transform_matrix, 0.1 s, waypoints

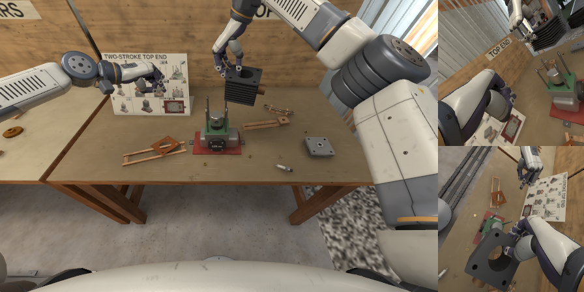R 626 -43 331, -7 -31 -95, 22 92 -32, 20, tips 16 30 124, 20 65 126, 4 65 126, -12 63 122, -28 60 109. L 642 200 266, 31 -38 -87, -55 67 -50, 0, tips 21 -44 80, 17 -48 125, 6 -43 75, -10 -40 67, -23 -39 60. Base. Head 0 50. Camera 129 0 573, 64 0 -77, 0 -100 0
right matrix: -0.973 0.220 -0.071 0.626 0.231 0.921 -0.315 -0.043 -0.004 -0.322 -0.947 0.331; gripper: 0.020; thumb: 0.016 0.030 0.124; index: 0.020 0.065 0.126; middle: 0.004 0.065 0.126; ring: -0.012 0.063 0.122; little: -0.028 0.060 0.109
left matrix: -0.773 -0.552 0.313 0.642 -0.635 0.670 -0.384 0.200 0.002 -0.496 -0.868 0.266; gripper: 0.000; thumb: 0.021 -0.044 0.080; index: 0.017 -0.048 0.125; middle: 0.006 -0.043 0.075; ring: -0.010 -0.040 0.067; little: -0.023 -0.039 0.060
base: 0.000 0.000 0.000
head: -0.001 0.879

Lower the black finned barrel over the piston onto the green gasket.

right matrix: -0.998 0.057 -0.016 0.625 0.059 0.942 -0.331 0.006 -0.004 -0.331 -0.944 0.333; gripper: 0.005; thumb: 0.016 0.063 0.109; index: 0.020 0.045 0.119; middle: 0.005 0.054 0.121; ring: -0.012 0.058 0.120; little: -0.027 0.061 0.109
left matrix: -0.774 -0.547 0.319 0.641 -0.633 0.676 -0.377 0.201 -0.009 -0.493 -0.870 0.267; index: 0.018 -0.048 0.125
base: 0.000 0.001 0.000
head: -0.018 0.877
